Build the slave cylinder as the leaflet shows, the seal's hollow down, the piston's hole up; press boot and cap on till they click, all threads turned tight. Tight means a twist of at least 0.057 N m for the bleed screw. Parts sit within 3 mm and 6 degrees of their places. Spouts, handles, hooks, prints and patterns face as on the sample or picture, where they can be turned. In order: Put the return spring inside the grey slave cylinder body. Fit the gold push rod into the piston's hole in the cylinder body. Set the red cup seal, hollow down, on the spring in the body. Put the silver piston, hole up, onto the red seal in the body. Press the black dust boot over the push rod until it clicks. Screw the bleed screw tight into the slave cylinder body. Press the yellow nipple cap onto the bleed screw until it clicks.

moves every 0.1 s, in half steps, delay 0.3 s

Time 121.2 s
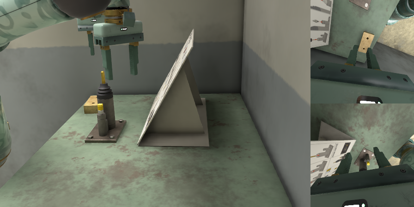C517 R478544449500600501419500442060e474492377 L449543534500600500400500495025e388501569

hold
hold
hold
hold
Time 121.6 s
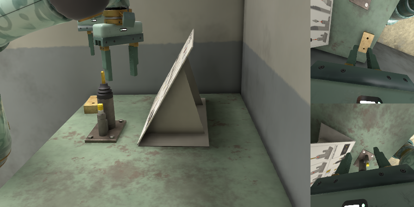C517 R478544448500600500419500442060e473493375 L449543534500600500400500495025e388501569

hold
hold
hold
hold
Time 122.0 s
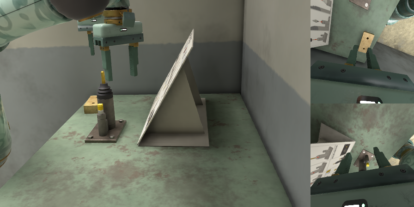C517 R478544448500600500419500442060e473493375 L449543534500600500400500495025e388501569

hold
